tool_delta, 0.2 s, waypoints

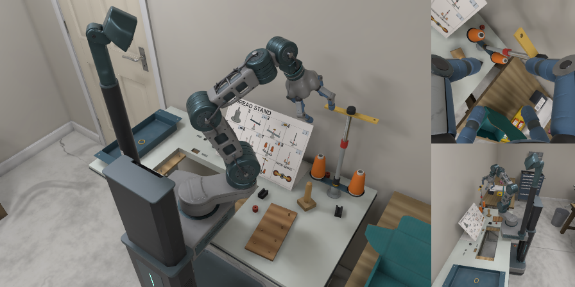R 285 714 1013, 49 86 14, 73 -32 -61, 90, tips 0 -54 157, 55 0 157, 0 54 158, -54 0 157. Base. Camera 1206, -4 65 76, 100 7 0

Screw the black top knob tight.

R494494500500502491501t500499500i500500500m500500500r499500500 B500500500
